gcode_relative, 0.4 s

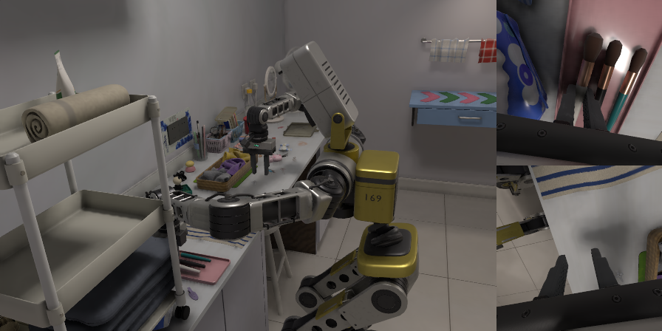R 354 -143 883, 0 0 -100, 100 -1 0, 36. L 450 341 782, 0 -1 -100, -5 -100 1, 13. Base. Camera -159 1219 1492, 35 -86 -37, -93 -36 -6

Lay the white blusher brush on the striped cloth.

T2 G91 G1 X-2.8 Y-25.0 Z34.0 A0.0 B0.0 C-8.7 S0.2
